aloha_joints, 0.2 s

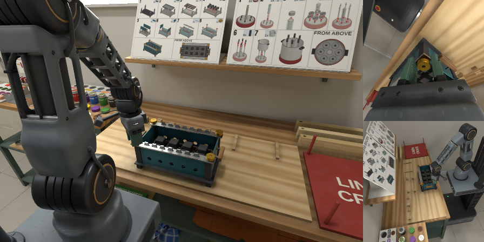R joints -14 2 138 0 41 -128, 343 70 149, 0 0 -100, 62 79 0, 33. Torso joints 534. Base. Camera -120 -298 560, 79 32 -52, 36 -93 -3
[-0.240, 0.030, 2.404, 0.001, 0.710, -2.235, 0.35, 0.534, 0.000, 0.000, 0.000]

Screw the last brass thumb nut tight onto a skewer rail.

[-0.238, 0.031, 2.404, -0.001, 0.710, -2.724, 0.35, 0.534, 0.000, 0.000, 0.000]
